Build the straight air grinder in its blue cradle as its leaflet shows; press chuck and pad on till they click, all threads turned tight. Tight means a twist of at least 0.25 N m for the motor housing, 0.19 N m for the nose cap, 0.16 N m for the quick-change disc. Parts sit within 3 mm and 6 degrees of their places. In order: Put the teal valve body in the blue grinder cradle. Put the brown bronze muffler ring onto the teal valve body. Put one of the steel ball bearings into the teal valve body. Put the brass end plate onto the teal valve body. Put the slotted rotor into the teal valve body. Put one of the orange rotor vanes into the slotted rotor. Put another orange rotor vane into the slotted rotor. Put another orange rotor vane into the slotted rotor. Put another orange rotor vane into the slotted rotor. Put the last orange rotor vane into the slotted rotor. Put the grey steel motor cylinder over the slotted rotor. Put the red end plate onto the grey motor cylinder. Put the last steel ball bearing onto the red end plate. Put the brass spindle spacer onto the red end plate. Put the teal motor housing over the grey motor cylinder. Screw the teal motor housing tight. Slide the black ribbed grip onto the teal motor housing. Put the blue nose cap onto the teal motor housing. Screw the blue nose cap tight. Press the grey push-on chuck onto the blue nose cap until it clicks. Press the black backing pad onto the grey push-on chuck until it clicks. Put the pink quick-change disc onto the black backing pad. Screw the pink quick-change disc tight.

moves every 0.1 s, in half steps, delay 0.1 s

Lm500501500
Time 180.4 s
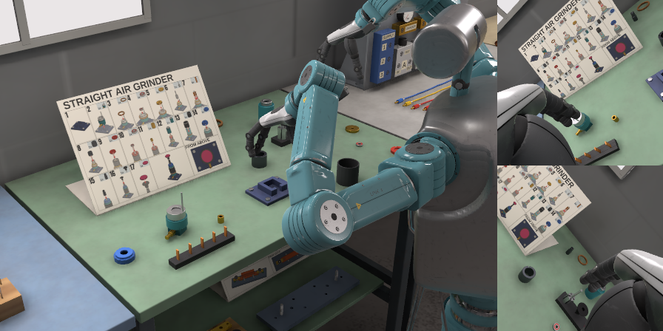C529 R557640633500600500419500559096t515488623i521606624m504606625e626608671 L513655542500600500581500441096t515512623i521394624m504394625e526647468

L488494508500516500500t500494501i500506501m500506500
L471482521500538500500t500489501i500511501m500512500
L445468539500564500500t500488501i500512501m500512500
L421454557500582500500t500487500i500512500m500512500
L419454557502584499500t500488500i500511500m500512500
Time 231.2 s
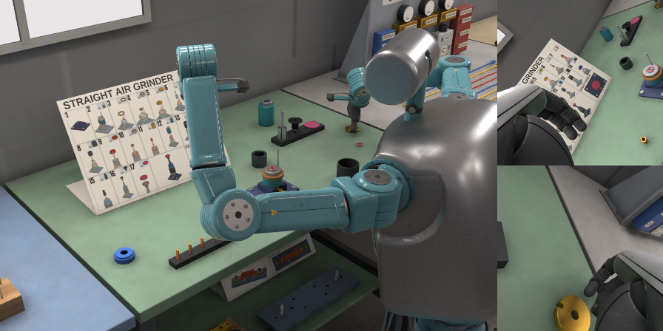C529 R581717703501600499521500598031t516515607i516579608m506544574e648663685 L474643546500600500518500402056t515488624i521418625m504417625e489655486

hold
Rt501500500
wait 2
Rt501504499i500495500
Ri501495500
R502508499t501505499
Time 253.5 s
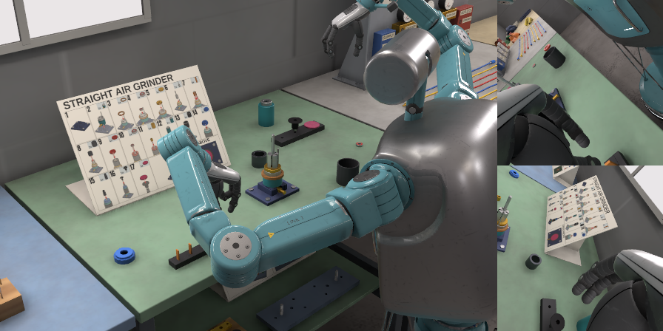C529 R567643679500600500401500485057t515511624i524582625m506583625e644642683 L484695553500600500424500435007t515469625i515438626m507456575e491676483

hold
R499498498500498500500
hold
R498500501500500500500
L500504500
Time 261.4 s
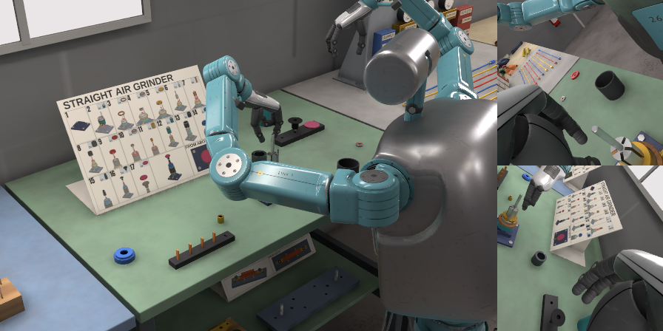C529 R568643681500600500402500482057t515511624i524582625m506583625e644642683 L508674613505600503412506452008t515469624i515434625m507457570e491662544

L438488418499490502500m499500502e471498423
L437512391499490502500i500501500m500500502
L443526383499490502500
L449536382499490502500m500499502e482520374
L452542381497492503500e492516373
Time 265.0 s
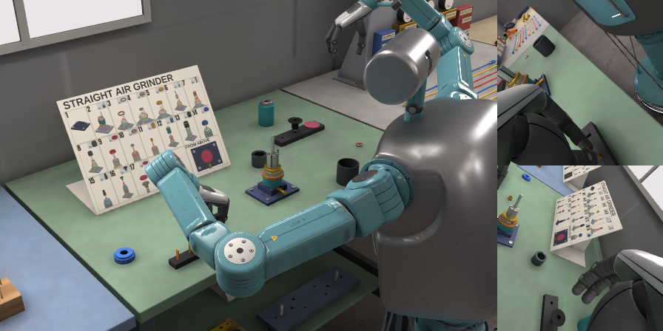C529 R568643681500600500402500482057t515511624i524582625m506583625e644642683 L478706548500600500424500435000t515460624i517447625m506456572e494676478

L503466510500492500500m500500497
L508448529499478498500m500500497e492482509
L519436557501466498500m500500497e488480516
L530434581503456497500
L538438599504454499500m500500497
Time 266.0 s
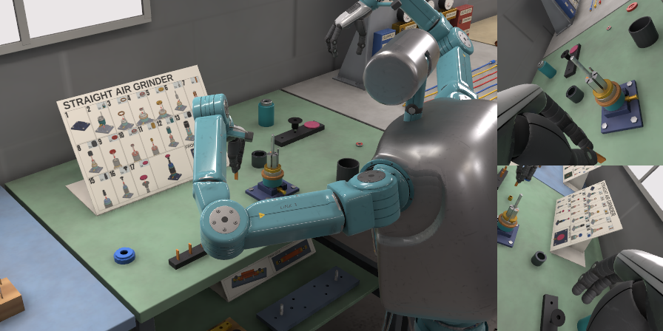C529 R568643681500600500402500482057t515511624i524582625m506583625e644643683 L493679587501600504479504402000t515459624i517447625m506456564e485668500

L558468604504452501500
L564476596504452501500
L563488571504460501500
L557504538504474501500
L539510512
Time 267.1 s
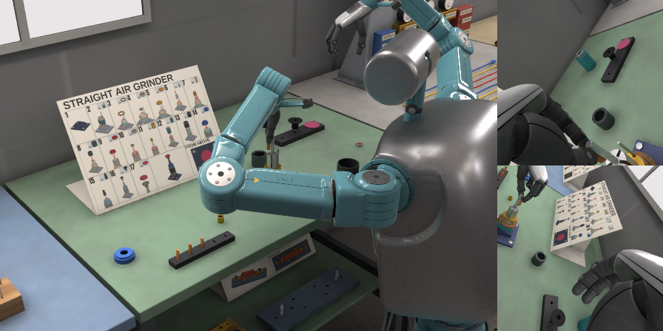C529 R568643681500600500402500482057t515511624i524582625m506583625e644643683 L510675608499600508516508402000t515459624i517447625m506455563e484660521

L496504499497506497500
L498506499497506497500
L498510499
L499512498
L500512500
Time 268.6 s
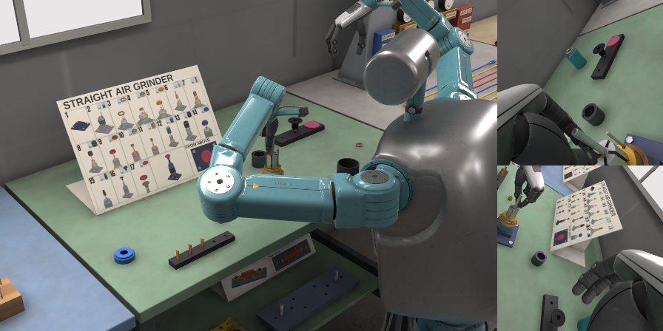C529 R568643681500600500402500482057t515511624i524582625m506583625e644643683 L510682607502600506512505401000t515459624i517447625m506455563e484664520

L502506499
hold
hold
Lt502492497i501508497
L500500500t501497499i500503499
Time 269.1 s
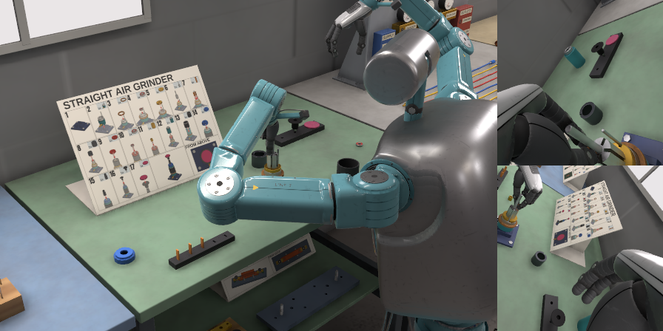C529 R568643681500600500402500482057t515511624i524582625m506583625e644643683 L510683607502600506512505401000t515459624i517447625m506455563e484665519

Lt500501500i500499500
Lt500501500i500499500
Lt500502500i500498500
Lt500503500i500498500
Lt500507500i499494500m500500502
L496496501t500508500
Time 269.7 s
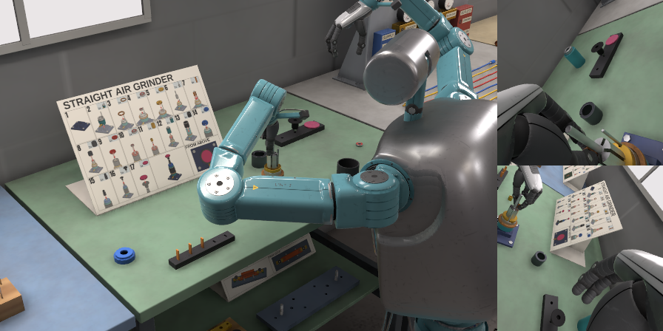C529 R568643681500600500402500482057t515511624i524582625m506583625e644643683 L510683607502600506512505401000t515462624i517443625m506455563e484665519

L483480499500502500500t500507500m500501507
L466466491500508500500t500503500m500501504
L449468463500522500500t500500501m500502505
L437482429498536501500m500502504
L431500401498544501500t500499500i500499500e504516407
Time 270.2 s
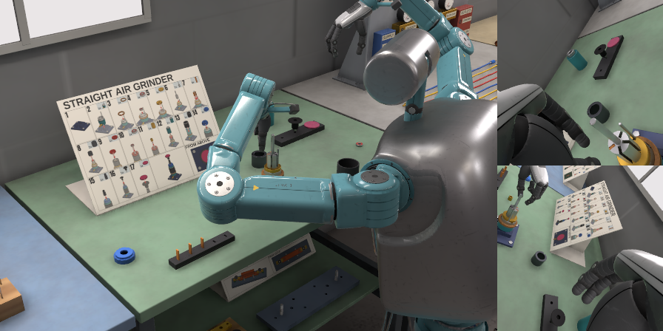C529 R568643681500600500402500482057t515511624i524582625m506583625e644643683 L502678602502600505501505400006t515469624i516438626m506457570e484664511

L432514389498546501500m500500502e511518403
L435524384498546501500m500499502
L437528383497544503500
L438534383497544503500
L440538382496544501500m500499501
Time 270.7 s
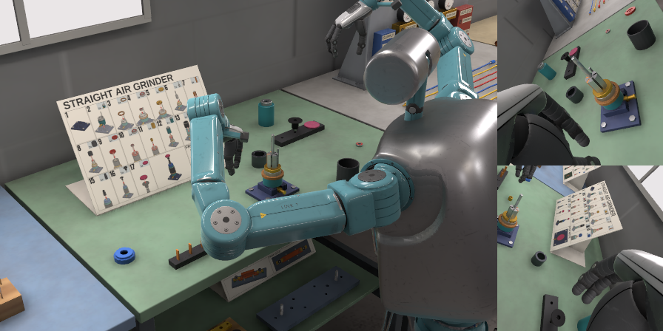C529 R568643681500600500402500482057t515511624i524582625m506583625e644642683 L485682573502600503462504408006t515468624i516437626m506457573e488670489

R500500500 L442542381496546501500
L446544387497546503500
L456546407497544503500e510500476
L470544432497540503500
L485528463496524501500
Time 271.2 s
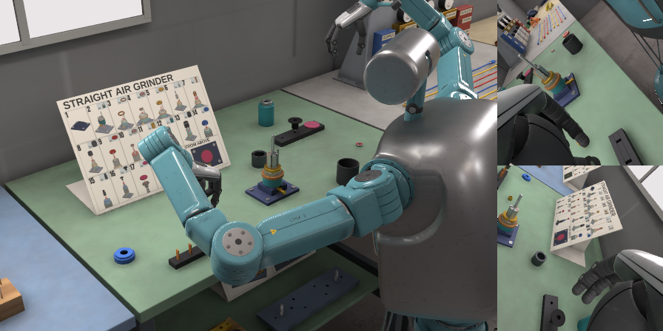C529 R568643681500600500402500482057t515511624i524582625m506583625e644643683 L472693545501600502429502430006t515468624i516437626m507457574e492671479

hold
L499502498498502501500
hold
hold
L498522501499500502500
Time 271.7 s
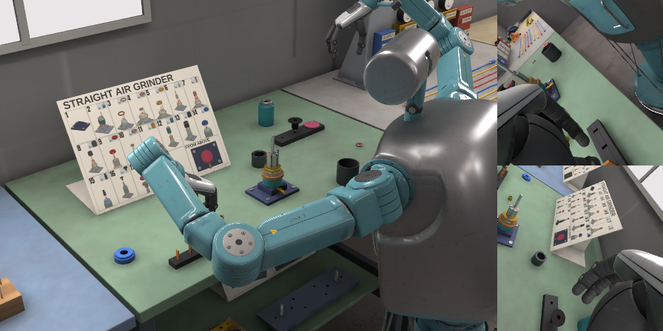C529 R568643681500600500402500482057t515511624i524582625m506583625e644643683 L471695542501600501424501435006t515468624i516437626m507457574e492672479

L498544501
L500554500498498501500
L500546500
L500528500
L500510500
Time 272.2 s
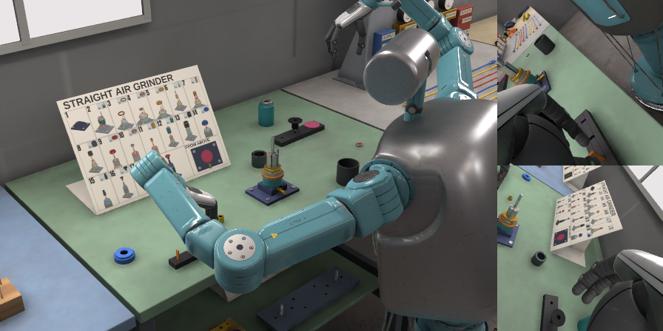C529 R568643681500600500402500482057t515511624i524582625m506583625e644643683 L471706542500600500424500435006t515468624i516437626m507457574e494675478

hold
hold
Lt500496500i500505500
hold
Lt500496500i500506500
Lt500496500i501506500
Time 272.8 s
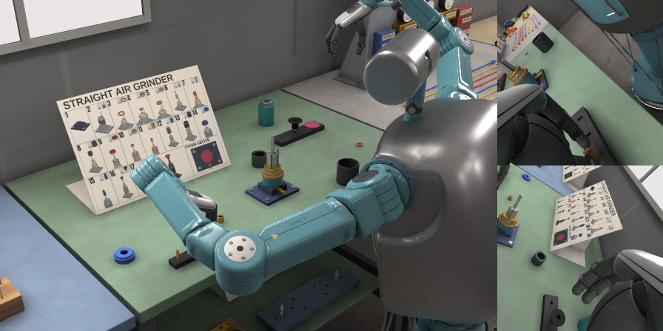C529 R568643681500600500402500482057t515511624i524582625m506583625e644643683 L471706542500600500424500435001t515465624i516441626m507457574e494675478

Lt500496500i501506500
Lt500496500i501506499
Lt500496500
Lt500498499i500504499
Lt501493497i501508497m500500498
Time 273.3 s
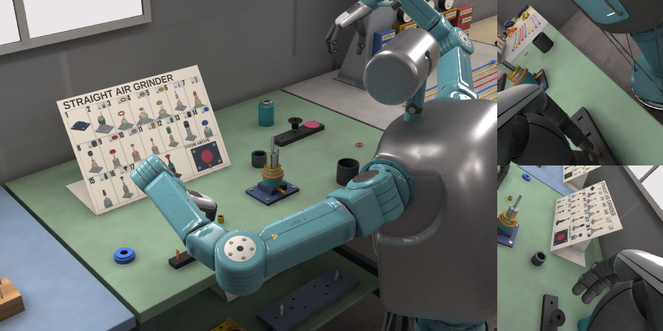C529 R568643681500600500402500482057t515511624i524582625m506583625e644643683 L471706542500600500424500435000t515462625i517447626m507457574e494675478

Lt501489496i502513495m500500497
L500494500t501489496m500500497
L500482500t501489496m500500497
L507464508500484500500m500500497
L519448522502452499500m500500497
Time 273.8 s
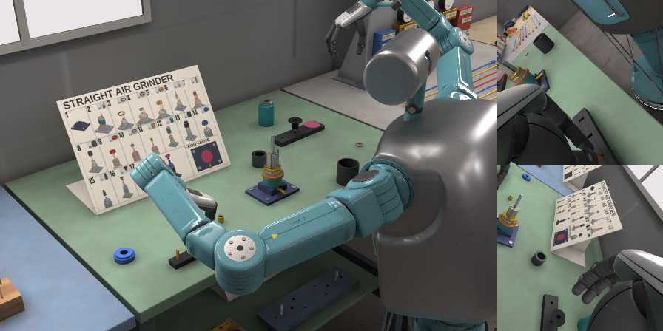C529 R568643681500600500402500482057t515511624i524582625m506583625e644643683 L471704542500600499425500434000t515461624i517448625m507456570e494674477

L533438542502424499500m500500497
L550438563504408499500
L560444576506406498500m500500497
L563452580506410498500
L561456580504414499500m500500497e481480527
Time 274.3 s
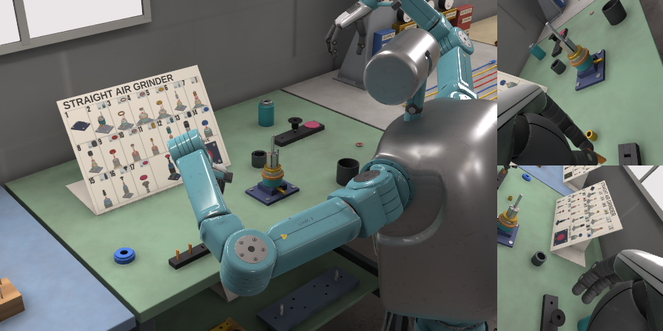C529 R568643681500600500402500482057t515511624i524582625m506583625e644643683 L482689557500600501487501401000t515461624i517448625m507456566e497669471

L562460582504416501500e464480561
L562462582504416501500
L565464585506414500500m500499499
L567466593506408500500e457440686
L569466599505402503500e487392706
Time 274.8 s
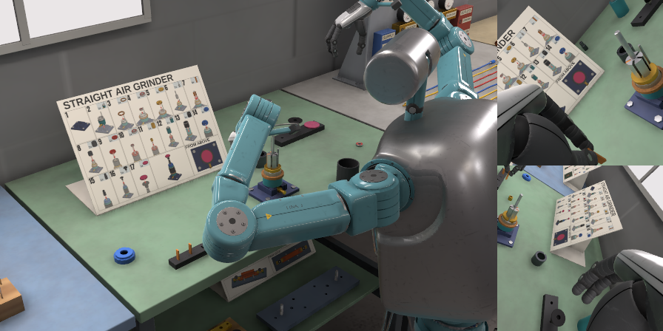C529 R568643681500600500402500482057t515511624i524582625m506583625e644643683 L498679578497600503559504419000t515461624i517448625m507456563e485660502

L567472601503400503500e532354701
L562480597502404506500e568348676
L543496577501430504500e573396627
L525508555503462503500e552442572
L508510529502486501500
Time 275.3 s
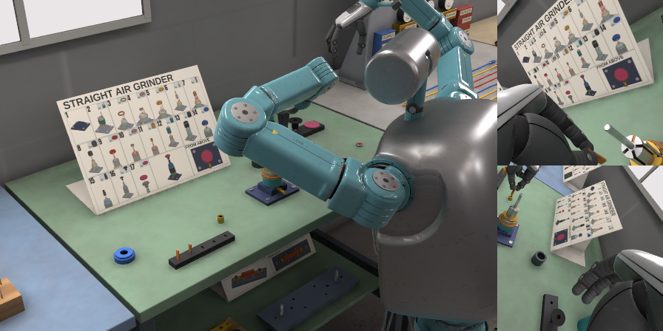C529 R569643681500600500402500482057t515511624i524582625m506583625e644643683 L512674602492600500598508482000t515461624i517448625m507455563e497631540

hold
L502500501
hold
hold
L497504503501498498500
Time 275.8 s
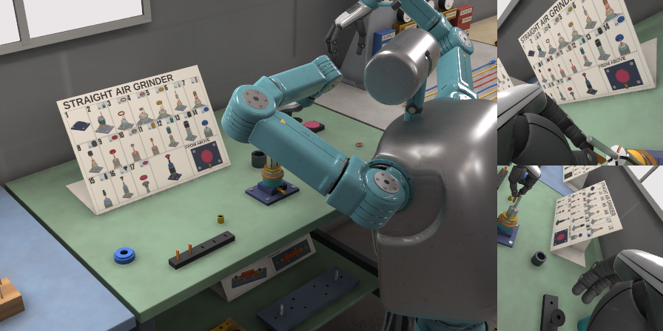C529 R568643681500600500402500482057t515511624i524582625m506583625e644643683 L513675604491600501599509485000t515461624i517448625m507455563e498630542

L493508506503496495500e500494494
L495512504e505488494
L498512501e505488496
L500512500e506490500
L500512500e505488496
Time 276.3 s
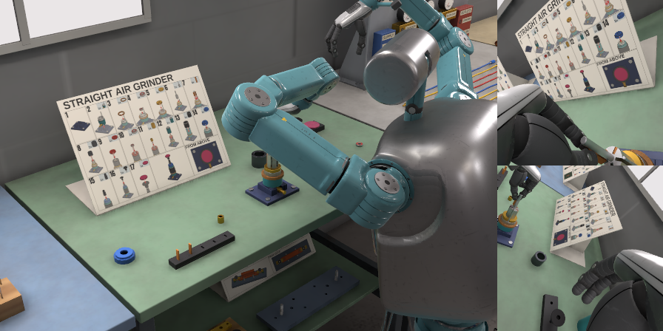C529 R568643681500600500402500482057t515511624i524582625m506583625e644642683 L512678605493600502599507487000t515461624i517448625m507455563e499628541

Le504494499
hold
hold
Lt503489496i502511496
hold
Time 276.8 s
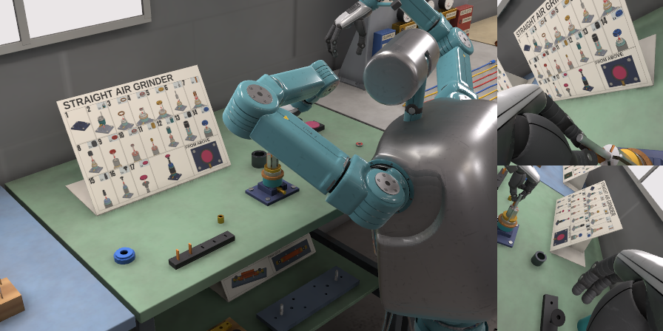C529 R568643681500600500402500482057t515511624i524582625m506583625e644643683 L512679605493600502599507487000t515461624i517448625m507455563e499627541

L500504500501498502500
L500510500e505494503
L502514499e507492504
L502516499e506490500
L501514502e506490500
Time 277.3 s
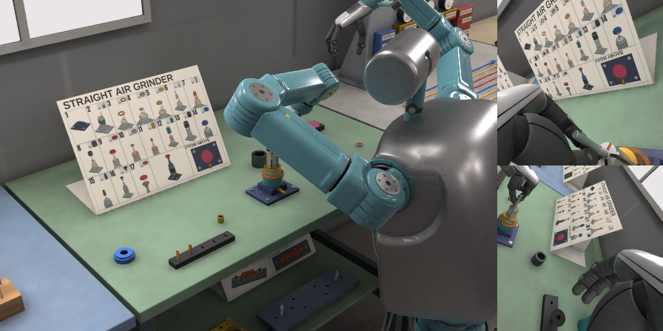C529 R568643681500600500402500482057t515511624i524582625m506583625e644643683 L512682605492600502599508488000t516461624i517448626m507455563e500626541

L501512502e509488502
L500508500e507492502
L500504500
hold
hold
Lt501495499i501506498
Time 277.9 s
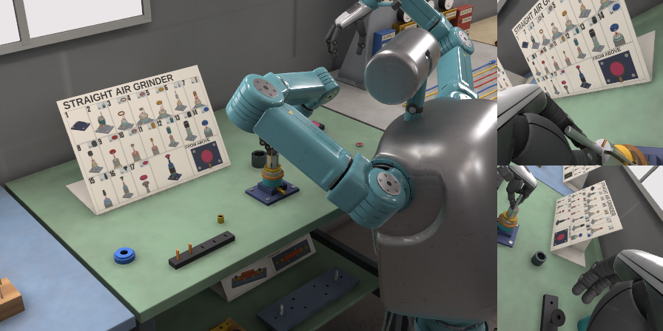C529 R568643681500600500402500482057t515511624i524582625m506583625e644642683 L512683605492600502599508488000t516460624i517448626m507455563e501624541

L500500500t500499500i500501500
Lt500501500i500499500
Lt500502500i500499500
Lt501502500i500498500
L500500500t501502500i499493501
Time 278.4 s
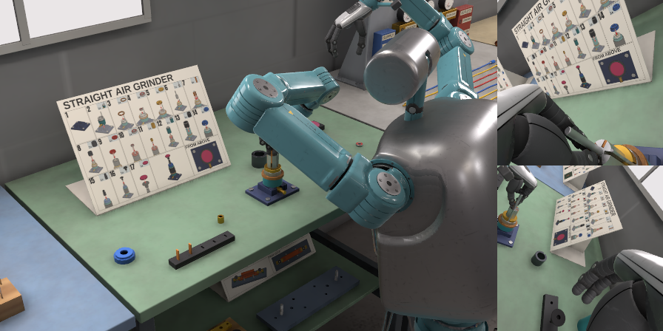C529 R568643681500600500402500482057t515511624i524582625m506583625e644642683 L512683605493600502599508488000t515463624i517448626m507455563e501624541

Lt500507500i498487499m500501504
L499498498t500509500i498485498m500502507
L496482487498498501500t500507500i499492498
L489468470498496501500t500501500i500498500m500500503
L472468446500486500500t500498500i500502501m500500502e502466443
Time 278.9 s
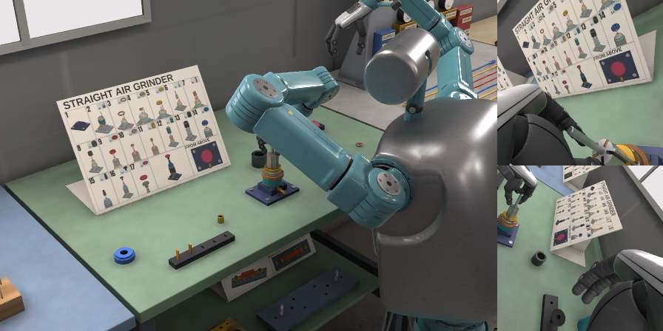C529 R568643681500600500402500482057t515511624i524582625m506583625e644642683 L512681603492600501599508489010t515471624i515435625m507457569e501623538

L453478424499474498500m500500502e497468426
L440492409499468496500i500502500m500500502e483490415
L431506401499466496500m500500502e474512412
L427516401499466498500m500500502e473522408
L425518401499468498500e477530409
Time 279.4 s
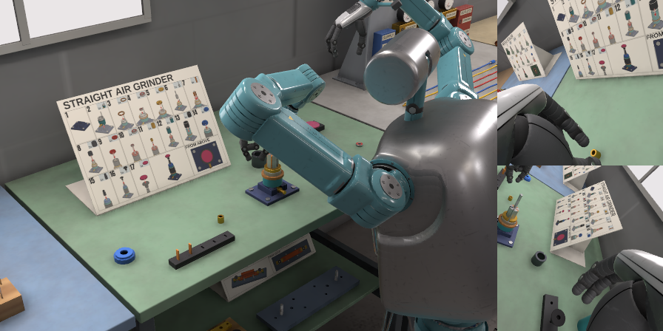C529 R568643681500600500402500482057t515511624i524582625m506583625e644643683 L498678581494600500599505513007t515469624i515438625m507457572e497621516

L428522402499468498500m499499502e482534409
L428528402499468496500e486540410
L426530405499468498500e491544413
L426534405499468498500e497546418
L426536405499466498500e502546422
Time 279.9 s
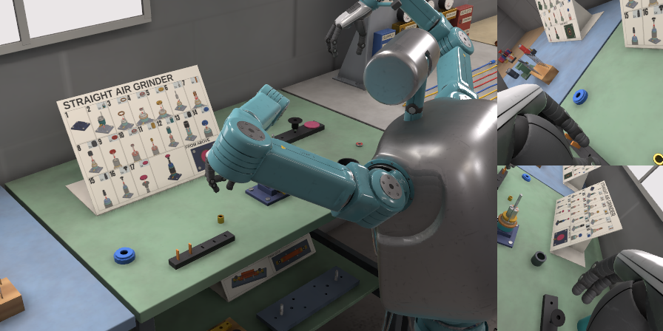C529 R568643681500600500402500482057t515511624i524582625m506583625e644643683 L479685556497600500591503541007t515469624i515438625m506457574e494632492

L432538410499466498500
L443540427499468498500
L460536449499472498500
L479522473500482500500
L493508492
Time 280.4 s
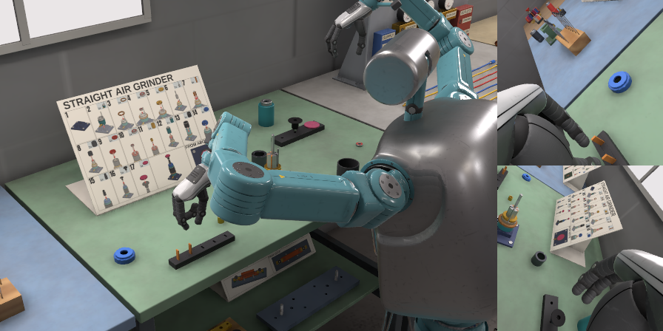C529 R568643681500600500402500482057t515511624i524582625m506583625e644643683 L465694537501600500576500564007t515469624i515438625m506457574e495641481

hold
hold
hold
L498522501500502500500
L498544501
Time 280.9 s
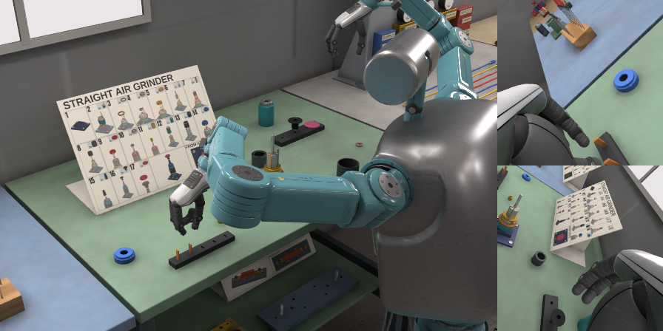C529 R568643681500600500402500482057t515511624i524582625m506583625e644643683 L464696536500600500576500565007t515469624i515438625m506457574e494642481

L498554501
L498548501502500499500e496510501
L500530500
hold
hold
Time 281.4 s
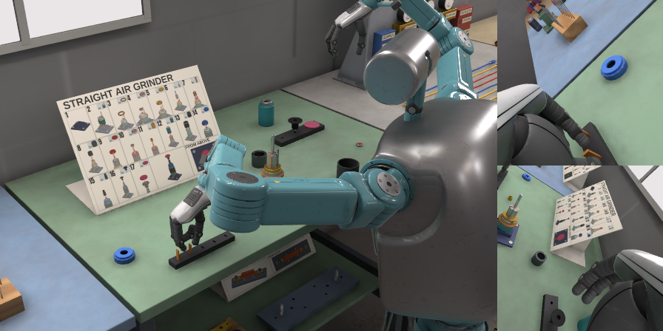C529 R568643681500600500402500482057t515511624i524582625m506583625e644643683 L464706537500600500576500565007t515469624i515438625m506457574e493645482

L500500500
hold
Lt500496500i501505500
hold
Li500505500
Lt500496500i500505500
Li500505500
Lt500496500i501506500
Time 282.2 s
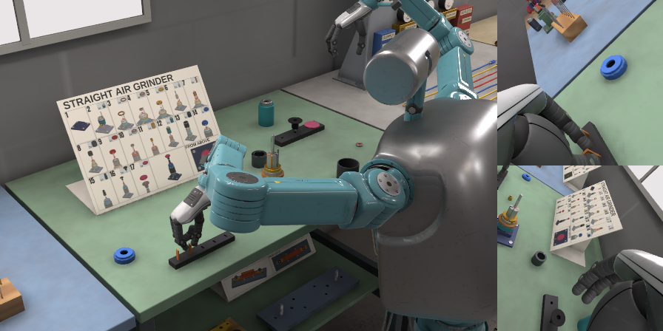C529 R568643681500600500402500482057t515511624i524582625m506583625e644643683 L464706537500600500576500565000t516464624i516444626m506457574e493645482

Lt500496500
Lt499500500i500502499
Lt500496499i501505498m500500499
Lt501492497i502509496m501500497
Lt501488496i502512496
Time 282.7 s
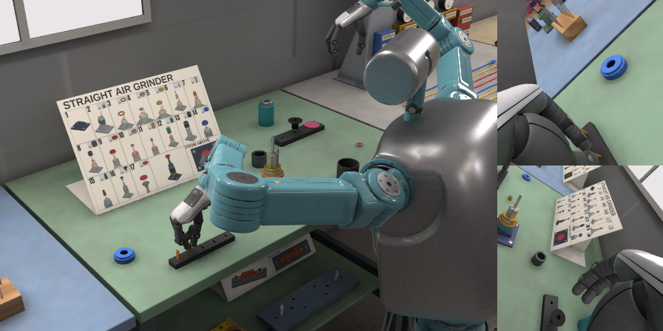C529 R568643681500600500402500482057t515511624i524582625m506583625e644643683 L464706537500600500576500565000t515463624i517448625m506456574e493645482

Lm500500497
L500494500m500500497
L500482500m500500497
L512464511498498501500m500500497
L530448531499492502500
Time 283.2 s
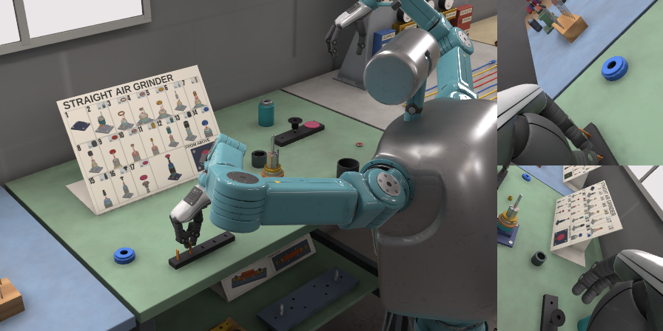C529 R568643681500600500402500482057t515511624i524582625m506583625e644643683 L464703537500600500576500565000t515462624i517449626m506456569e493643482

L551440554499488502500t502489496m500500497
L572440575498486501500e498428594
L584446588496484501500m500500497e510410612
L590452592496484501500e524412624
L590458594498484501500e537424625
